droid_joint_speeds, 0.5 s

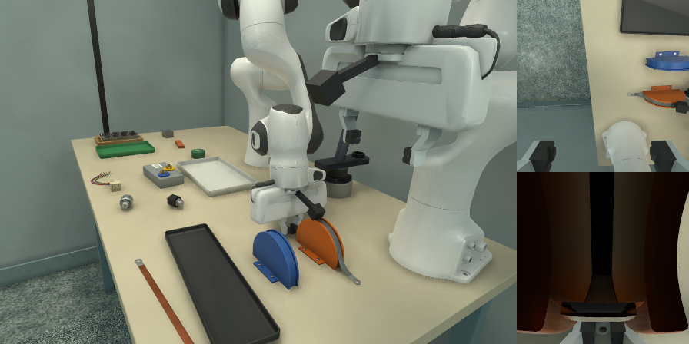R joints 50 35 14 129 -21 11 -12, 265 147 13, -1 14 -99, 100 6 0, 12. L joints -20 -42 4 160 3 62 -19, 363 451 308, 0 0 -100, 0 -100 0, 80. Camera 676 716 404, -46 -82 -34, -88 48 3

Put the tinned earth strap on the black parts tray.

[-0.14, -0.24, 0.19, 0.06, 0.10, 0.20, -0.07, 0.90, 0.00, 0.00, 0.00, 0.00, 0.00, 0.00, 0.00, 0.00]
